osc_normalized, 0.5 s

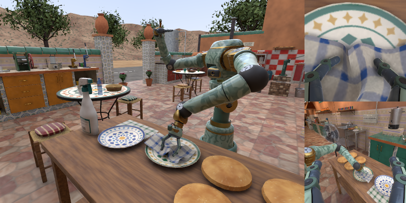R 367 -91 1307, -8 99 -7, 100 8 2, 83, tips 0 -50 96, 0 49 97. L 406 376 819, 42 39 -82, 69 -72 0, 42, tips 0 29 97, 0 -24 97. Camera 509 889 1167, -8 -96 -28, -100 8 0

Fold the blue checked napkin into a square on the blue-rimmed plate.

[0.000, 0.000, 0.000, 0.000, 0.000, 0.000, -1.00, 0.000, 0.000, 0.000, 0.000, 0.000, 0.000, -0.005, -0.003, 0.005, 0.000, 0.000, 0.000, -0.40, 0.000, 0.017, 0.000, 0.000, -0.016, -0.001]
